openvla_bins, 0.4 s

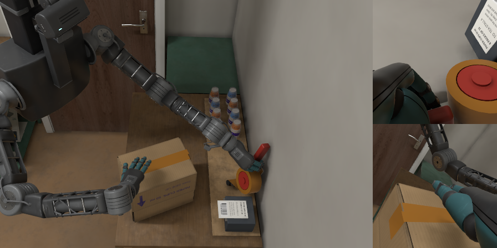R -188 222 1318, 0 47 88, 26 -85 45, 30, tips 55 104 75, 27 144 97, 4 154 101, -18 145 97. L 269 156 1455, 70 22 68, -36 -71 60, 16, tips 15 -25 125, 21 -56 124, 4 -57 122, -12 -58 121. Base. Camera 1398, 5 -65 -76

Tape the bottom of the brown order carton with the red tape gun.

128 128 128 128 128 128 78 128 128 128 128 128 128 128 128 128 128 128 128 133 135 171 116 57 86 0 131 128 127 128 128 128 128 128 128 128 127 129 128 128 128
